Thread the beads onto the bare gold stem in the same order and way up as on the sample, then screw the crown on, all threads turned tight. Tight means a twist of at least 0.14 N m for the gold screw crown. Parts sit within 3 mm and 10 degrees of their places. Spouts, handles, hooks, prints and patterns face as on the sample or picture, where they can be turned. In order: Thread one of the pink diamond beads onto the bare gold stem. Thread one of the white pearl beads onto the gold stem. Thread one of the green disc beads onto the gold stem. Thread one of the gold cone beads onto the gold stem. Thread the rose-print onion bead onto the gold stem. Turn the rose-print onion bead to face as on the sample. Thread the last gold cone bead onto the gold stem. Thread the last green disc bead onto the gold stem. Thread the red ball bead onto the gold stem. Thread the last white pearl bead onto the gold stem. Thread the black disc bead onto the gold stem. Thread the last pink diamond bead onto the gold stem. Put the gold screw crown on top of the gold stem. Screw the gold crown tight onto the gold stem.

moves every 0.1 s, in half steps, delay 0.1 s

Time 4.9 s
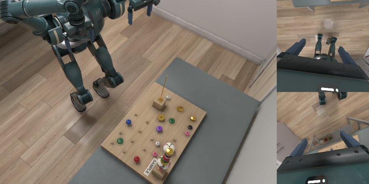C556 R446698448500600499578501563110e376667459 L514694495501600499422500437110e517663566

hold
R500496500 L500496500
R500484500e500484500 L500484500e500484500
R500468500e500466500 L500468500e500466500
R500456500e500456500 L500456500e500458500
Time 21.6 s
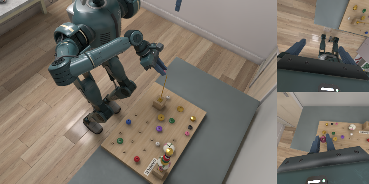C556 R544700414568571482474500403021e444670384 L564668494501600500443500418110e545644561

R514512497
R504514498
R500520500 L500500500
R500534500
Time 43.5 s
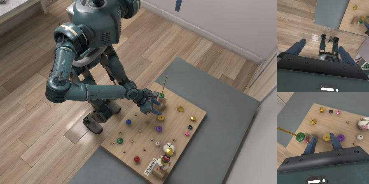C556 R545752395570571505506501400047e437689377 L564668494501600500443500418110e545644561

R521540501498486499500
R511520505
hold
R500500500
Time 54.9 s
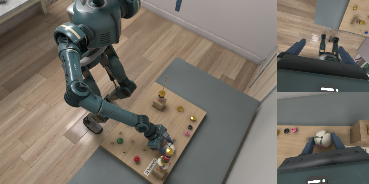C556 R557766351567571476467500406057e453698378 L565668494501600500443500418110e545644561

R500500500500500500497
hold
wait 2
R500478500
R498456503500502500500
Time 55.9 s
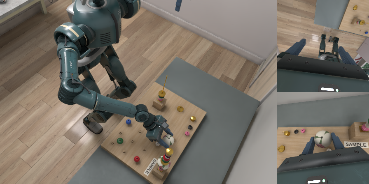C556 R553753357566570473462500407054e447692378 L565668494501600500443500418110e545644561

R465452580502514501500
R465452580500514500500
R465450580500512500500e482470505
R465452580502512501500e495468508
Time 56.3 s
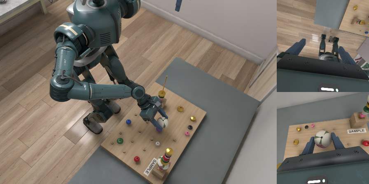C556 R546742375563570467453500412054e440687377 L565668494501600500443500418110e545644561

R465452580501514503500e497466508
R465452580501514503500e505464510
R464452581502512501500e512464515
R464452581502512501500e517458518
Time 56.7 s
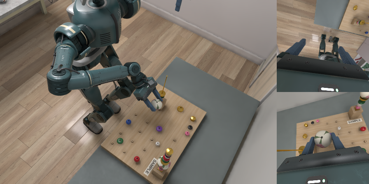C556 R537731392559570461444500417054e439680379 L565668494501600500443500418110e545644561

R469448580499514502500e530450524
R477442578499518502500
R492438574501520503500
R508432568502524501500
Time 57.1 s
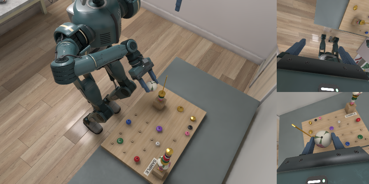C556 R531719409554570453435500424054e445669384 L565668494501600500443500418110e545644561

R527428558502526501500
R538430548501526503500e566444567
R538444534501522503500e547450564
R530460520500516500500e530468546
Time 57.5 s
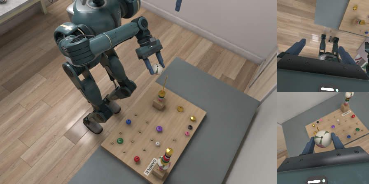C556 R537703421544571445422500438054e459657397 L565668494501600500443500418110e545644561

R516478508e516486523
R506492502
hold
hold
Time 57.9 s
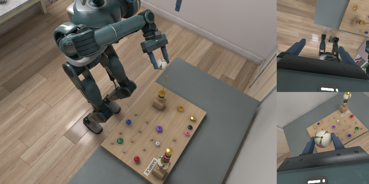C556 R540699422541571442418500442054e463652403 L564668494501600500443500418110e545644561

hold
R510500488
R520500473
R523502465
R523502465
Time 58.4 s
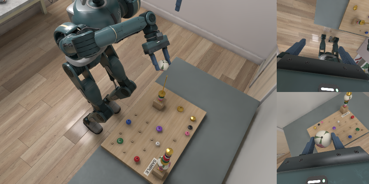C556 R543699420541571443419500442054e463654402 L565668494501600500443500418110e545644561

R521504471
R518508476
R510512485
R503514495
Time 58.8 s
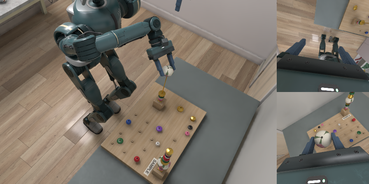C556 R547700413541571443419500442054e464656400 L565668494501600500443500418110e545644561

R500520500
R499532502498502499500
R499554502500504500500
R499574502500506500500e522520500
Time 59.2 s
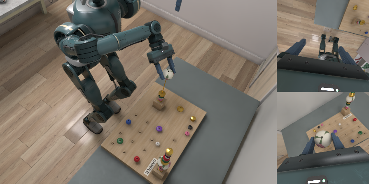C556 R547705412541571442418500443054e465658400 L564668494501600500443500418110e545644561

R500586500500508500500e528524501
R500590500500508500500
R499588502500506500500
R499582502500506500500
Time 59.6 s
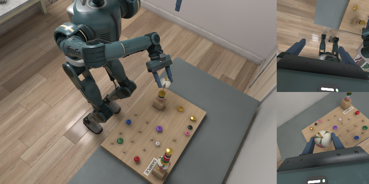C556 R548723412537571440415500447054e471664399 L565668494501600500443500418110e545644561

R499560502
R500536500500502500510
R498516499
R500504500
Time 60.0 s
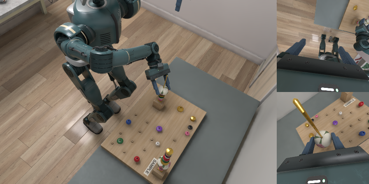C556 R548737412536571439414500450054e477670399 L565668494501600500443500418110e545644561

hold
hold
hold
R500500500500486500500
R502500501500470500500e470494480
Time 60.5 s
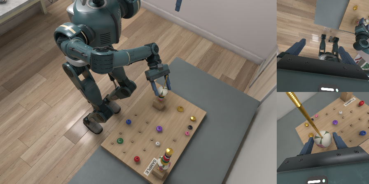C556 R548737412536571439414500450064e477671399 L565668494501600500443500418110e545644561

R502500501500464500500
R502500501500464500500
R502500501500462500500
R501500503501462498500
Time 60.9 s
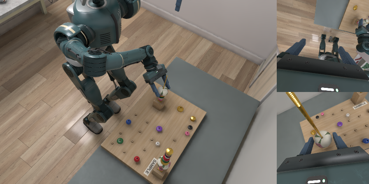C556 R548738413549571449429500430064e470670394 L564668494501600500443500418110e545644561

R501500503501462498500
R501500503500462500500e458504477
R502500501500462500500
R502498501500464500500
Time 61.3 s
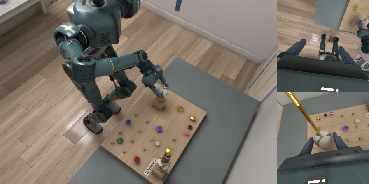C556 R548738413562570466452500412064e460672388 L564668494501600500443500418110e545644561

R501500503500464500500
R501500503500462500500
R499500502502462501500e462500489
R500498500501464498500
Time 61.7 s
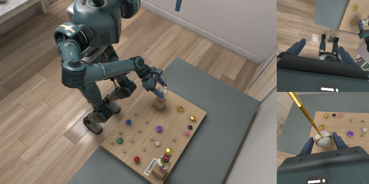C556 R548738414569571485479500402064e451674384 L565668494501600500443500418110e545644561

R502498501501464498500
R501500503500462500500e477520487
R499500502500462500500
R499500502500462500500
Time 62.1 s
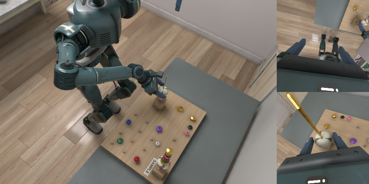C556 R548737414571571505507500400064e445676382 L565668494501600500443500418110e545644561

R501500503498462499500
R501500503498462499500
R499502502500462500500
R499500502500462500500
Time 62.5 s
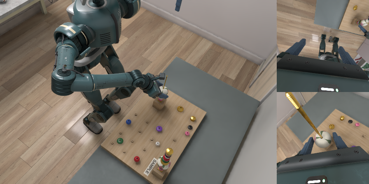C556 R548737415566571524534500406064e442681379 L565668494501600500443500418110e545644561

R499500502498464499500
R499500502498468499500
R499500502500480500500
hold
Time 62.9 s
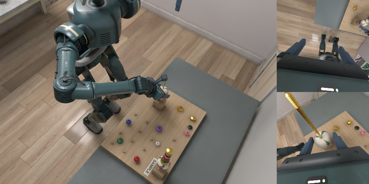C556 R548737415558571541558500419064e443690377 L565668494501600500443500418110e545644561

hold
R500500500500500500497
hold
R500502500500500500497
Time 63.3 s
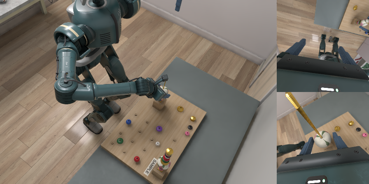C556 R548737415556571543561500420061e444691377 L565668494501600500443500418110e545644561

hold
R500500500500500500497
hold
R500500500500500500497
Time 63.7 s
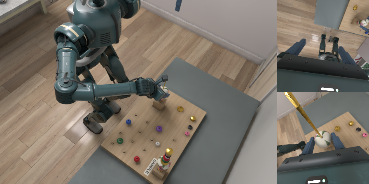C556 R548738415556571543561500420055e444691377 L565668494501600500443500418110e545644561

hold
R500500500500500500497
hold
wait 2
R501500498500514500500
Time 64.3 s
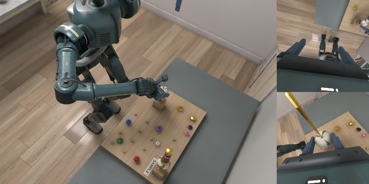C556 R548737415556571543561500420053e444691377 L565668494501600500443500418110e545644561

R501500498500528500500
R500500500500534500500
R501500498500536500500
R501500498500538500500
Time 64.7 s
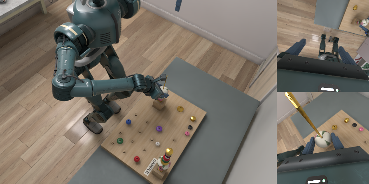C556 R548738415564571531543500410053e442686378 L564668494501600500443500418110e545644561

R500500500500538500500
R500500500501536503500e508472510
R499500497501536503500
R501502496500538500500
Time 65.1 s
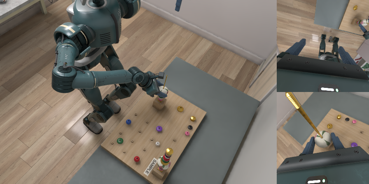C556 R548737415569571512517500401053e443677381 L565668494501600500443500418110e545644561

R501500498500538500500
R501500498500538500500
R499500497500538500500
R499502497502538501500
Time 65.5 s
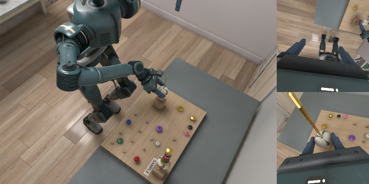C556 R548737414570571491488499401053e447676382 L565668494501600500443500418110e545644561

R501502498502536501500
R499502497500536500500e538486518
R499502497500538500500
R499502497500538500500
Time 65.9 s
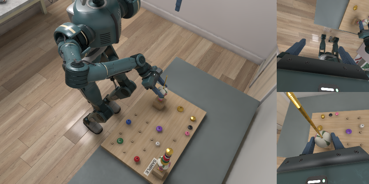C556 R548737413565570472461500408053e455675385 L564668494501600500443500418110e545644561

R499502497502536501500
R499502497501536503500
R498502499499538502500
R498502499500538500500
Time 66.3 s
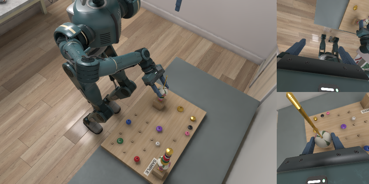C556 R548737413555571455437500423053e464673389 L564668494501600500443500418110e545644561

R498502499500536500500e539492528
R498502499500536500500
R498502499500536500500
R498502499502536501500
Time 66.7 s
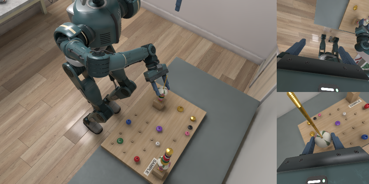C556 R548737413540570441418500443053e474672396 L564668494501600500443500418110e545644561

R499502497501536503500
R498502499499536502500e534498532
R498502499500536500500e530492534
R497502498500534500500
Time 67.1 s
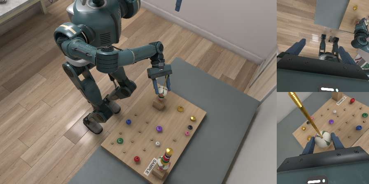C556 R547737412522570433405500468053e481673402 L564668494501600500443500418110e545644561

R497502498500530500511
R498502499502518501500
hold
hold
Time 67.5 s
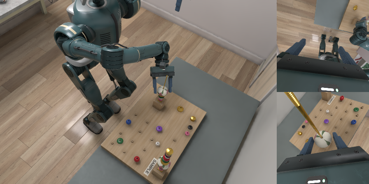C556 R547738412510571430401500486064e486673407 L565668494501600500443500418110e545644561

hold
hold
R499492521
R496486543498502499497
R497484560
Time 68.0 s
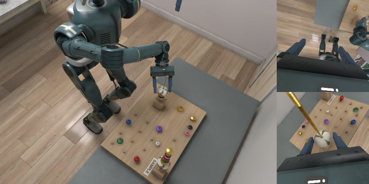C556 R546737414510571430401500486064e487673407 L565668494501600500443500418110e545644561

R505488563500502500497
R533514538502504501500
R559544508500504500497
R569558485500504500500
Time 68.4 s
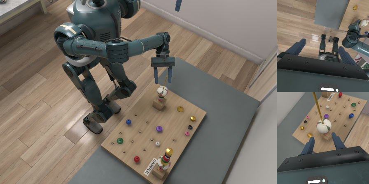C556 R549736425509571430401500488058e492673415 L564668494501600500443500418110e545644561

R567558477500504500497
R564558468500504500500
R562560459500502500497
R558558452
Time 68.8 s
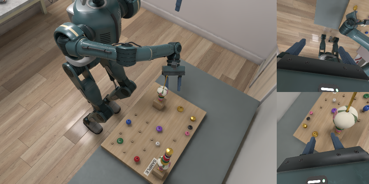C556 R564748421505571430400499492052e501685422 L564668494501600500443500418110e545644561

R551554447499498497500
R538542453
R526528464
R513514480
